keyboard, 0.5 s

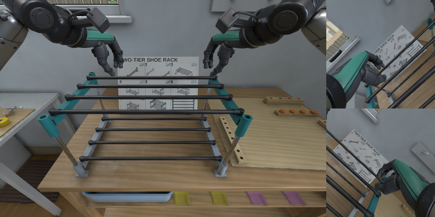R 150 152 412, -9 95 30, -24 -31 92, 22, tips 15 28 125, 23 66 126, 7 65 125, -10 41 66, -21 39 60. L -150 151 413, 8 95 30, -25 31 -92, 23, tips 15 -27 125, 24 -66 125, 7 -66 125, -10 -40 66, -22 -39 59. Base. Head 0 27. Camera 469, 0 60 80, 100 0 0

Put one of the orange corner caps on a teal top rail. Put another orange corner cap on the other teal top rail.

L> z47 thumb 0 37 -2 index -8 -37 -3 middle 0 22 -48
